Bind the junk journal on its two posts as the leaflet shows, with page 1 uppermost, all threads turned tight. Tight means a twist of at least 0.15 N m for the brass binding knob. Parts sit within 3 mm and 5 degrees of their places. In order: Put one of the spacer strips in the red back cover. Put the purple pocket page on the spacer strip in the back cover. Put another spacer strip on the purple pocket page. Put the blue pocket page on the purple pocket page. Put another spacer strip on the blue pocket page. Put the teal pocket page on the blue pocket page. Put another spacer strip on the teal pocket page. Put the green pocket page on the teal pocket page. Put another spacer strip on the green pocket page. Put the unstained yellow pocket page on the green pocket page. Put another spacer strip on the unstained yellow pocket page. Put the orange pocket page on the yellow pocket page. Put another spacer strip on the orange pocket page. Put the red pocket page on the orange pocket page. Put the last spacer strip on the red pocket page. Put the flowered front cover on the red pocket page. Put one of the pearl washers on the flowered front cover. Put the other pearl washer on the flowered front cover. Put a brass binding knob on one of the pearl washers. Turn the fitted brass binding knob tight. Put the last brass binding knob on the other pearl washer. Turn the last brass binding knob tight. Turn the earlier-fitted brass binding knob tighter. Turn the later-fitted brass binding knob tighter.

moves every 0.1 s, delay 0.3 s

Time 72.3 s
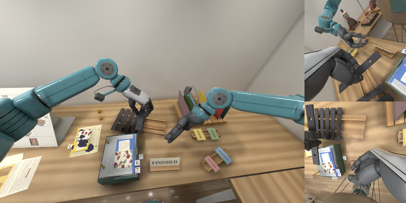C544 R518594302426530440505592539012t516533624i522560625m504561625e616548284 L486587324503600501401503515020t515471625i522435626m504436626e406552287 E493544

R555494522522475499500
R554494521522475498500
R553493519522475498500
R553492518522474498500
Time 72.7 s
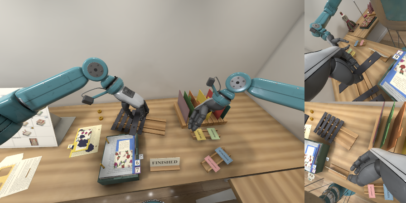C544 R544593312452553430487575565012t516533624i522560625m504561625e621544277 L483585318503600500401503515020t515471625i522435626m504436626e401551285 E493544

R553492517522474498500
R552492515522475498500
R551492514522475498500
R550491513522474498500
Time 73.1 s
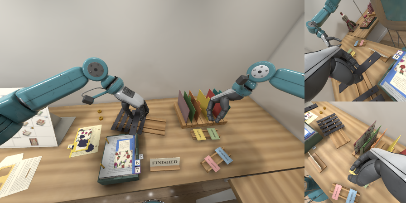C544 R568591321478576438462552577012t516533624i522560625m504561625e626541270 L483585318503600500401503515020t515471625i521435626m504436626e402551285 E493544

R549490512522474498500
R549490511522475498500
R549490510522475498500
R549489508522475497500
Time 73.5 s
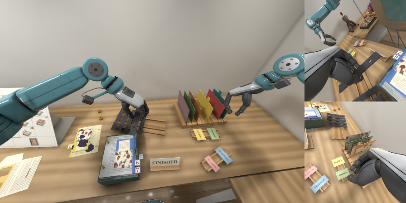C544 R591588328499593462435528571012t516533624i522560625m504561625e629540263 L483585318503600500401503515020t515471625i521435626m504436626e402551285 E493544

R548489507522475497500
R547489507521475498500
R541490506519478498500
R534492505517481498500
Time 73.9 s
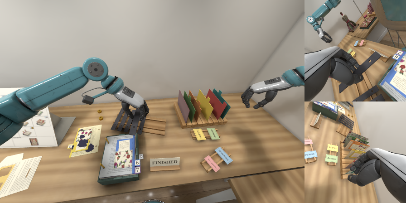C544 R613583334509599496413510549012t516533624i522560625m504561625e631539257 L483585318503600500401503515020t515471625i521435626m504436626e402551285 E493544

R524494503512487498500
R514496501507492499500
R506498501503496499500
hold
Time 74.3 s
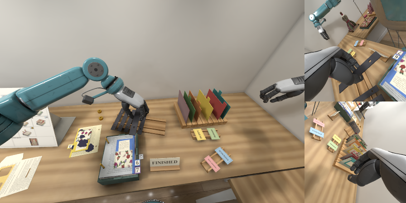C544 R631579337508596527402502521012t516533624i522560625m504561625e631538256 L483585318503600500401503515020t515471625i522435626m504436626e402551285 E493544

hold
hold
B500500505
B500500518
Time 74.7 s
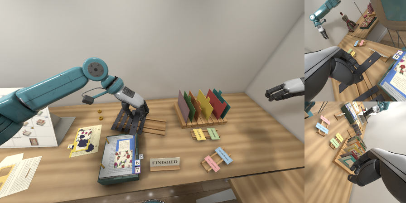C544 R634578338507594534401502513012t516533624i522560625m504561625e631538257 L483585318503600500401503515020t515471625i522435626m504436626e402551285 E493544

R500500500 B500500535
B500500550
B499500558
B499500558
